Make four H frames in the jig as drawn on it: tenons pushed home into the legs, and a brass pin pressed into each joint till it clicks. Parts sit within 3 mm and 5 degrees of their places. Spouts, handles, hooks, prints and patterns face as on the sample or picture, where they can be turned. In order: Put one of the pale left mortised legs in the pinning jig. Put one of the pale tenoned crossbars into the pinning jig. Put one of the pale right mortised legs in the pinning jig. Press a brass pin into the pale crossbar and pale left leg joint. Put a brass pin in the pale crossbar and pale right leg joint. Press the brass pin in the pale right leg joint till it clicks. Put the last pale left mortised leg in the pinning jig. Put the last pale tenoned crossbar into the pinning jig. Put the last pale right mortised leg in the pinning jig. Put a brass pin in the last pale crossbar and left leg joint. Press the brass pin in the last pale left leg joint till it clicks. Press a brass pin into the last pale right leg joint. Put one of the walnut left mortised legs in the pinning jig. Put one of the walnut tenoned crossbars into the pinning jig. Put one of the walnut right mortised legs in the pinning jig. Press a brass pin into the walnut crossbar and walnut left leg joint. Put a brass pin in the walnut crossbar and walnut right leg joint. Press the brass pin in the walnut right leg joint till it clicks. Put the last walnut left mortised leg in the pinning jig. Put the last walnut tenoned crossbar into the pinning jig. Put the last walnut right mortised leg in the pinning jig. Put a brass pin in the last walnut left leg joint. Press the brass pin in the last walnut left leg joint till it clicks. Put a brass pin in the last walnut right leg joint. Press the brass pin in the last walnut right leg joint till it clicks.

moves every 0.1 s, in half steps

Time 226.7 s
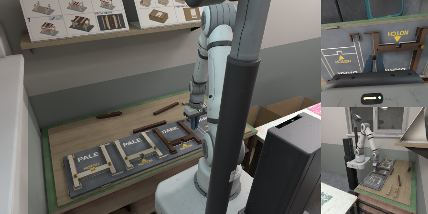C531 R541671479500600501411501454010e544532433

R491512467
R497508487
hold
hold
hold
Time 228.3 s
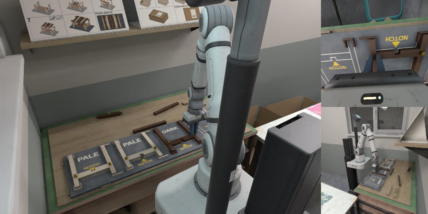C531 R540676476500600501411500454010e543534437

R500524500
R500522500500500500500
hold
R500514498
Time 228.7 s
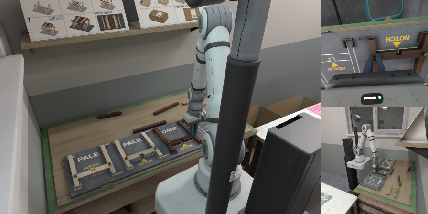C531 R540678477500600501411500454010e543535438

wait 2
R499506498
R499502498498500500510
R497500497500500500508
R499500498500500500500
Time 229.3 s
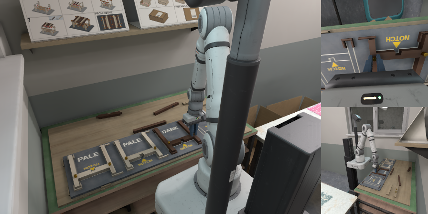C531 R540678477500600501411501454011e543535438

hold
hold
hold
R500496500
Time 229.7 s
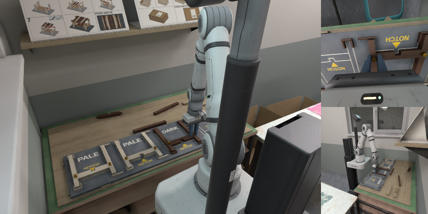C531 R539678476500600501411501454018e543535438

R500482500
R502468500
R513472507
R524490512
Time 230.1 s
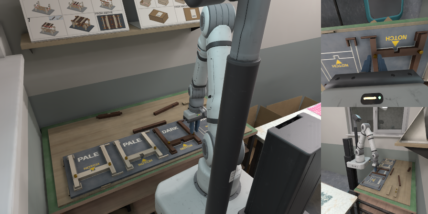C531 R541673477500600501411501454018e544533434

R520508511
R507516504
R500518500
R498522500
